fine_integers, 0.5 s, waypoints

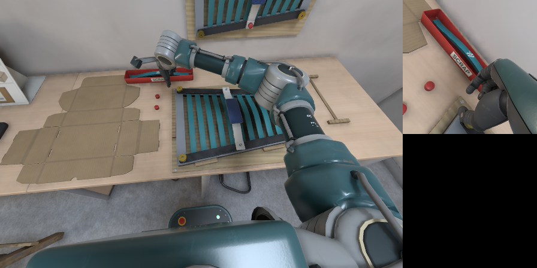R 648 86 81, -1 0 -100, 95 30 0, 12, tips 16 28 123, 16 67 124, 6 43 73, -10 40 65, -22 39 59. Base. Head -6 60. Camera 120 -9 534, 49 -5 -87, -10 -100 0
64818,8633,8088,-18530,-25316,47,1236,1558,2775,12339,1574,6707,12447,618,4315,7308,-1017,4028,6547,-2155,3927,5869,0,0,0,-996,10511

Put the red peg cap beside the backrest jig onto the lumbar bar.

64648,15032,4092,-19027,-25045,15,1983,1471,2231,12409,1496,7124,12516,643,4315,7477,-972,4038,6527,-2084,3966,5951,-8,0,4,-974,10437
